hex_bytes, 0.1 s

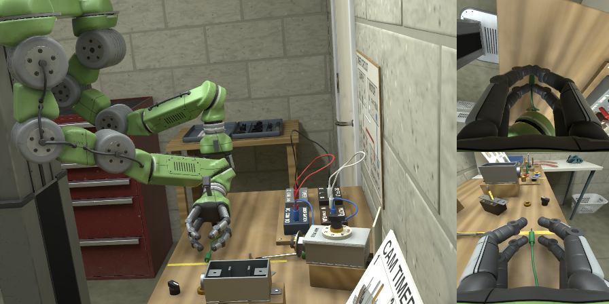R -103 502 1134, -13 34 -93, -99 0 14, 16, tips 18 -16 146, 18 16 147, -18 16 146, -18 -17 147. L -72 472 1455, 1 99 -10, 100 0 5, 0, tips 18 4 147, 18 -6 147, -18 -10 147, -18 6 146. Base. Camera 544, -3 25 97, 99 10 0

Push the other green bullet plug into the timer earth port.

7B47E982381B8037F5DF580080080080080080080080080080080080081E807802800800800FFF800800800800800800800800800800800800800800800
